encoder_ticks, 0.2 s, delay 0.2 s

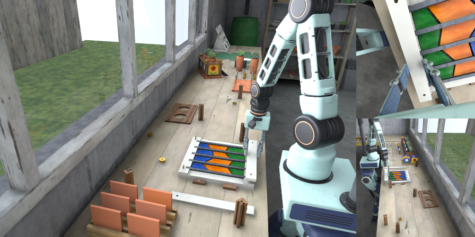R joints 52 15 -3 143 2 22 -147, 197 -236 69, 0 0 -100, 100 0 0, 39. Torso joints 384. Base. Camera 247 823 708, 23 -87 -43, -96 -26 1
2641,2213,2017,3676,2070,2301,380,39,384,0,0,2048

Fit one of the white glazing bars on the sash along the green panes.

2644,2237,2021,3679,2073,2274,378,30,384,0,0,2048
